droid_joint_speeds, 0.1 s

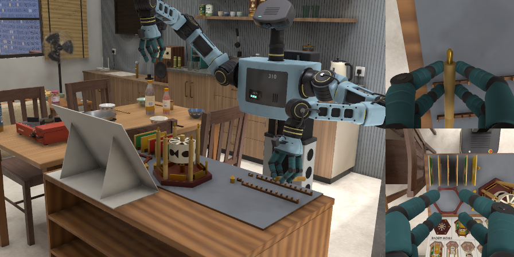R joints 162 43 -145 77 136 -115 -74, 405 -354 419, -18 0 -98, 0 100 0, 24, tips 19 -20 131, 19 20 131, -19 20 131, -19 -20 131. L joints 50 74 -52 121 73 -83 127, 448 300 97, 23 -4 -97, -10 -99 1, 10, tips 19 13 130, 19 -13 131, -19 -13 131, -19 13 131. Torso joints 695. Base. Camera 1582 962 590, -71 -66 -25, -68 73 2

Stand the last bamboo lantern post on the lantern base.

[0.00, 0.00, 0.00, 0.00, 0.00, 0.00, 0.00, 0.79, 0.000, 0.000, 0.000, 0.000, 0.000, 0.000, 0.000, 0.000, 0.000, 0.000, 0.000, 0.000, -0.01, -0.10, 0.05, 0.24, -0.35, 0.38, 0.02, 1.00, 0.000, 0.000, 0.000, 0.000, 0.000, 0.000, 0.000, 0.000, 0.000, 0.000, 0.000, 0.000, 0.000, 0.000, 0.000, 0.00]
